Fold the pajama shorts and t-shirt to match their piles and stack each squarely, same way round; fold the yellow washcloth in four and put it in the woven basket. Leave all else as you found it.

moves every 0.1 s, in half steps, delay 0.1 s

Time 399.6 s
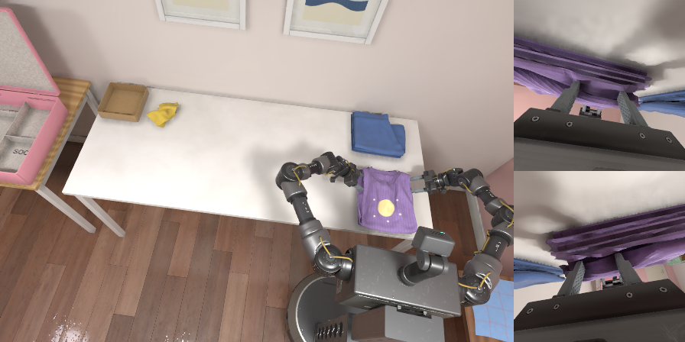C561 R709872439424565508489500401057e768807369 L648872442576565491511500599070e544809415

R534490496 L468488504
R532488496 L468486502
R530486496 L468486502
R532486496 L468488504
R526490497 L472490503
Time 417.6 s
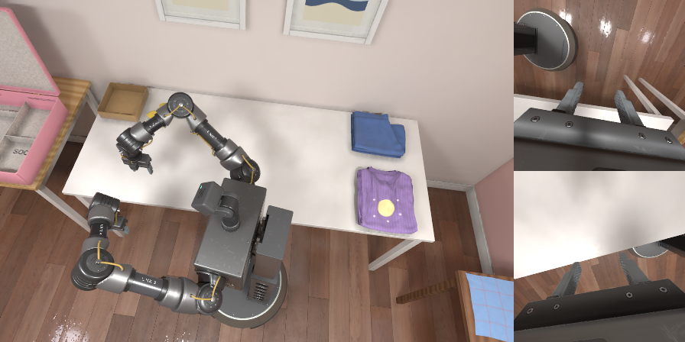C561 R374839435500600500598500482069e428756465 L362839363500600500401500517060e381755305

B567500501
B565500501
B563500500
B558500500
B555500500
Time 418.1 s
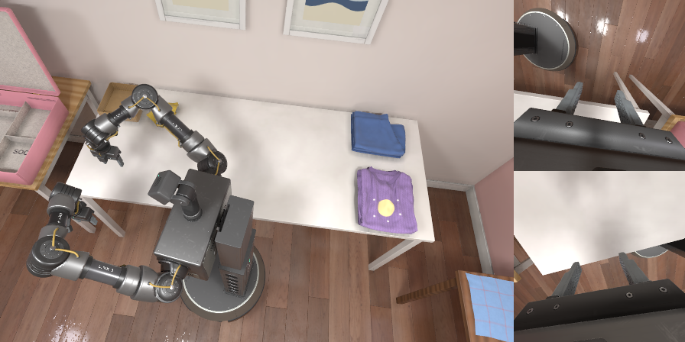C561 R339839444500600500598500483069e393756474 L327839372500600500401500517060e346755314

B550500500
B546500500
B540500500
B536500500
B530500500
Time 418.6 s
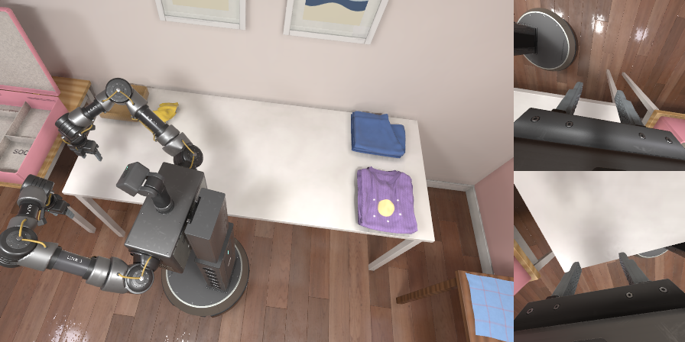C561 R314839450500600500598500483069e368756480 L302839379500600500401500517060e321755321

B525500500
B519500500
B513500500
B507500501
B503500500
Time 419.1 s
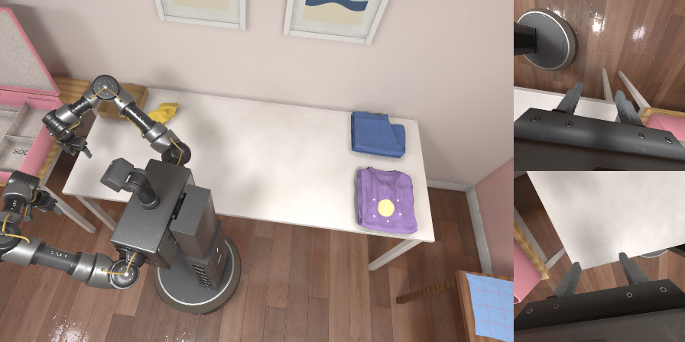C561 R302839454500600500598499482069e356756483 L290839382500600500401500517060e309755324

B502500495
B505500487
B508500478
L498502504 B510500470
R498502504 B513500462
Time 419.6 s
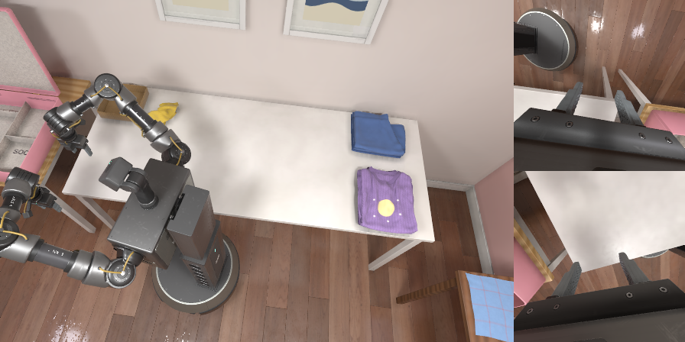C561 R303838458500600500598500479069e358756486 L289839387500600500402500520060e305755328

B516499455
R502498502 L500498502 B518499448
B520499441
L500500504 B522499436
B524498430
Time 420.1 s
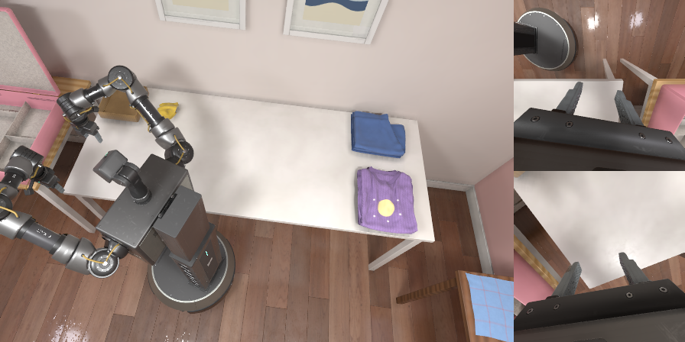C561 R312838480500600500593500463069e371756498 L285839413500600500407500537060e292755352

R502500502 B525498426
B527498422
B528498420
B528498418
L500500500500502500500 B529497414
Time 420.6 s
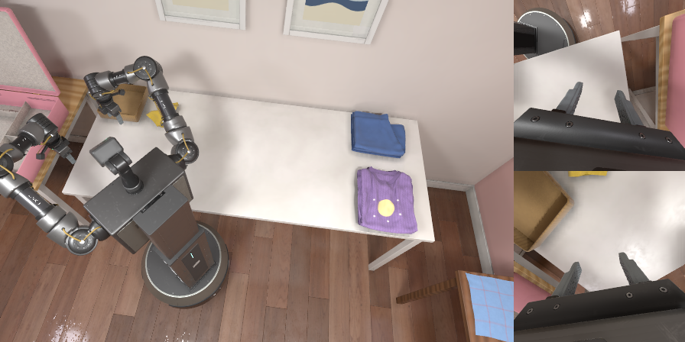C561 R337838514500600500577500437069e401756515 L291839458500600500422500563060e279755403

B530497415
B530497416
B529497417
B529497418
B528498420
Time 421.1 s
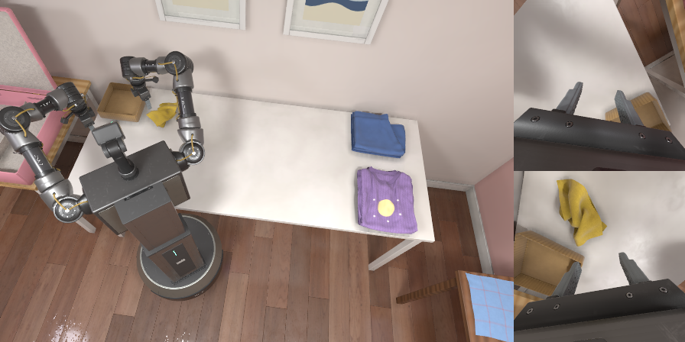C561 R368839537500600499556500417069e427756519 L308839497500600499444501583060e280755442

R502500500 B527498424
B526498426
B525498429
B523498434
B520498441
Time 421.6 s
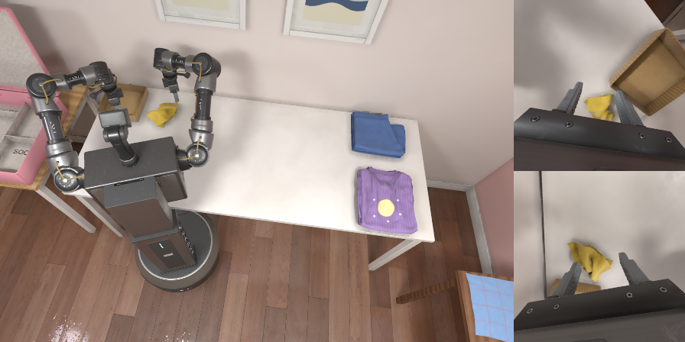C561 R408839552500600500528500404069e461756516 L338839531500600499472501596060e297755491

R498498498 B518498447
L498498496 B516499453
B514499461
B512499467
L498500498 B509499474
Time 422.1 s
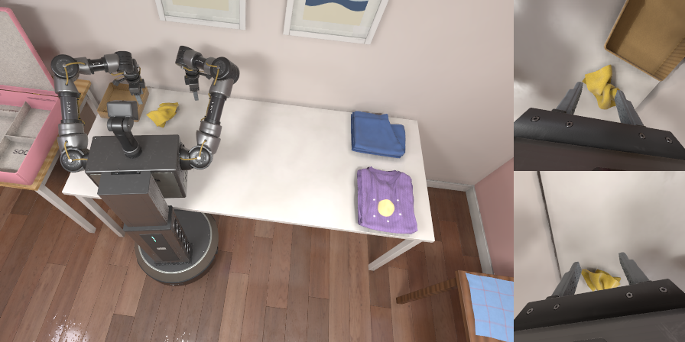C561 R430839554500600500512500401069e474756512 L358839545500600500488500599060e308755510

R498500500 B506499483
R496498498 L496498496500498500500 B503499490
hold
hold
hold
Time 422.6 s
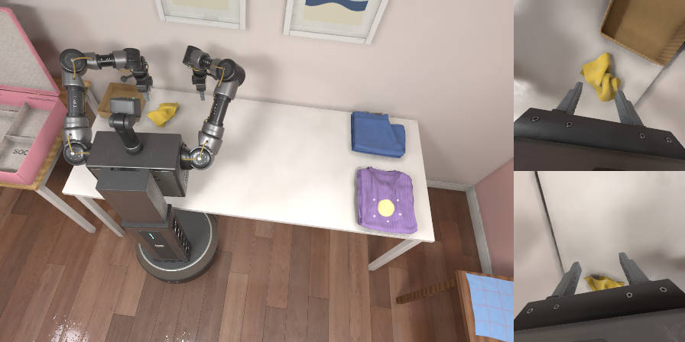C561 R437839554500600500507500400069e479756510 L365839549500600499493501600060e313755517

hold
hold
hold
hold
R492504503502494500461 L500504496502496500469 B500500500
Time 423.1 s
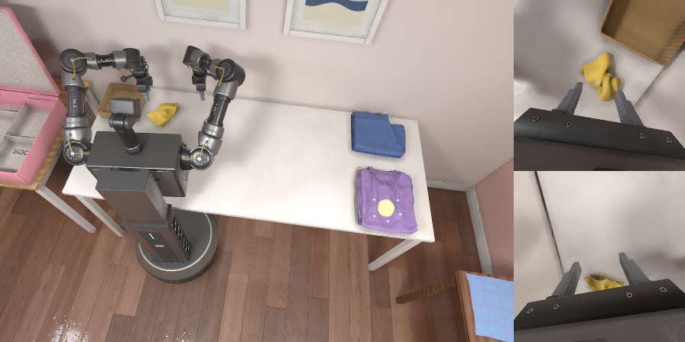C561 R438838554500600500506500400069e479756509 L365839549500600499493501600060e313755517

R485510508502486498500 L501510494502490498500
R473516513504476498500 L501518490504482496500
R468520520506468497500 L499524490504478496500
R464522520506466497500 L498526486504476496500
R464522520506466497500 L500526486504476496500
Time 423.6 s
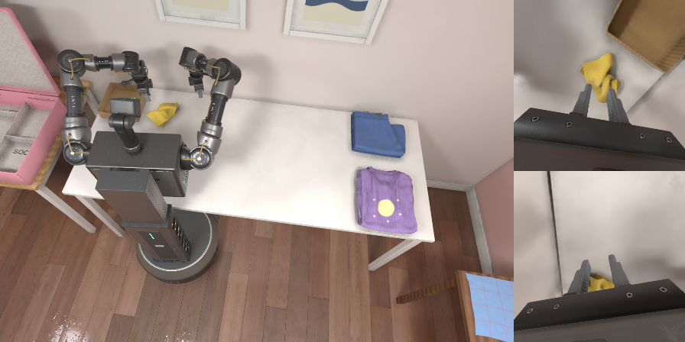C561 R432842557501600503524502403030e475757512 L365843547502600502481498598029e310757518

R462522521506464497500 L502524486505476495500
R462522521508464497500 L500524486506474497500
R462520521508464497500 L500526486506474497500
R462520521506466497500 L500526486505476495500
R464522520506466497500 L502526486505476495500
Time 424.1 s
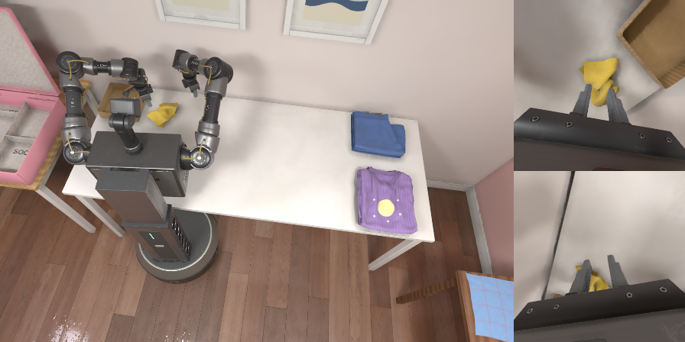C561 R423847563502600508552506415030e466759515 L365849544504600507460495591029e306762520

R462524521506466497500 L500526486504476496500
R462522521508464497500e463506508 L501524488504476496500
R462522519506464497500 L501526488505476495500
R458528517505464495500 L505530487503476494500
R454536516504466496500 L507534491501476494500e503520510
